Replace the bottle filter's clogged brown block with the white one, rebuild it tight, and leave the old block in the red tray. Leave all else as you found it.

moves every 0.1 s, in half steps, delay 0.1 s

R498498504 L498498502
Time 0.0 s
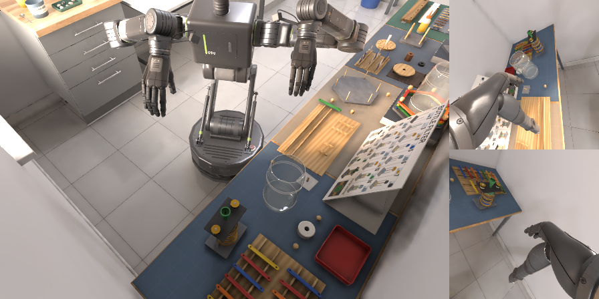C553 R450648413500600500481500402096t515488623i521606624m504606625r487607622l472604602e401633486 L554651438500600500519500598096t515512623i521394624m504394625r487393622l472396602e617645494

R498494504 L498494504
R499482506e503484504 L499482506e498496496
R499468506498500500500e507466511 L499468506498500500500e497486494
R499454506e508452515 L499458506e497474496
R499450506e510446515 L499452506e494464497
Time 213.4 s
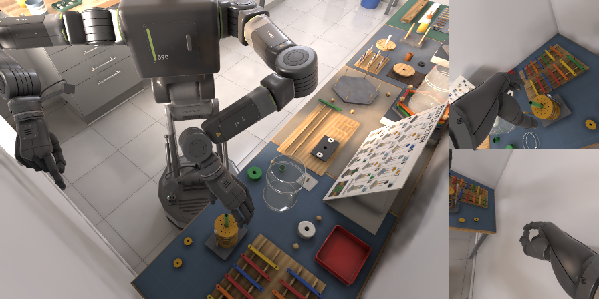C553 R390646347506598484530483406000t532578595i529610622m506540564r490537559l478537554e322602431 L497672328500600500423500564086t515504625i521403626m504402625r487402622l472402606e541605389

hold
hold
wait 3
L503498505
hold
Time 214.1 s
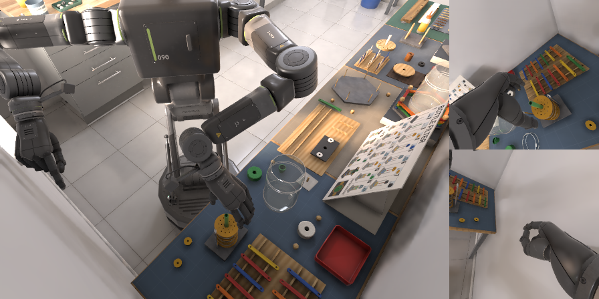C553 R390646347506598484530483406000t532578595i529610622m506540564r490537559l478537554e322602431 L497672328500600500423500564086t515504625i521403626m504402625r487402622l472402606e541605389

hold
hold
L501510502
L501524502
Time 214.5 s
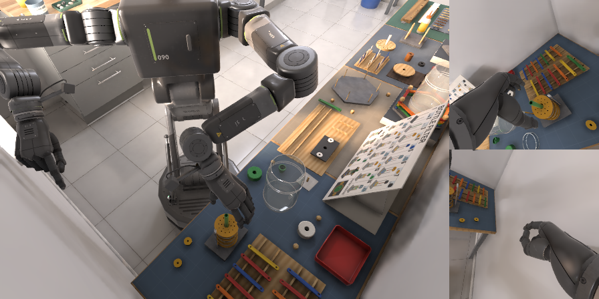C553 R390646347506598484530483406000t532578595i529610622m506540564r490537559l478537554e322602431 L497673329500600500423500564086t515504625i521403626m504402625r487402622l472402606e541606389

L501540502
L501548502
L503552505
L503554505
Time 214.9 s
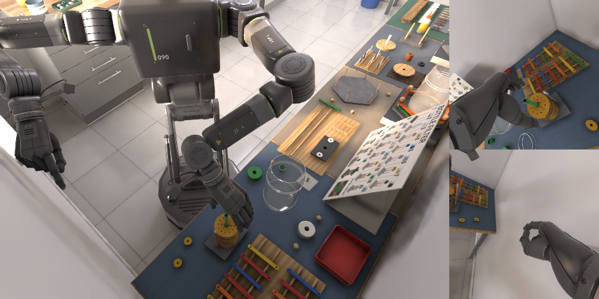C553 R390646347506598484530483406000t532578595i529610622m506540564r490537559l478537554e322602431 L497682329500600500423500564086t515504625i521403626m504402625r487402622l472402606e540611389

L501552504e490524497
L501548502
L501538502
L501526502
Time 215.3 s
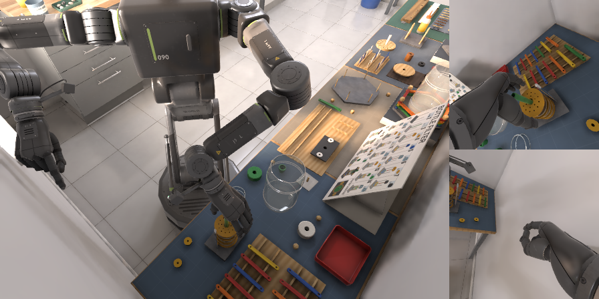C553 R390646347506598484530483406000t532578595i529610622m506540564r490537559l478537554e322602431 L497692329500600500423500564086t515504625i521403626m504402625r487402622l472402606e539616389

L502512501
hold
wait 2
Lt500495500i500505500m500505500r500505500l500505502
L501498502500502500500t500490500i500511500m500511500r500510500l501510503
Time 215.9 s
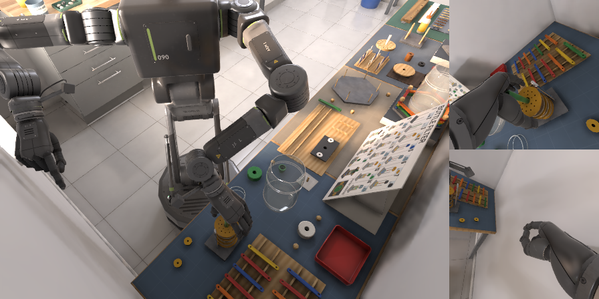C553 R390646347506598484530483406000t532578595i529610622m506540564r490537559l478537554e322602431 L497694329500600500423500564086t515504625i521403626m504402625r487402622l472402606e538617389

L501498502500500500500t500489500i500511500m500511500r500511500
Lt500498500i500501500m501500500r500505500l500503501
Lt500495500i500501500m501500500r500504500l500502501
L501498502500502500500t500496500m500499500
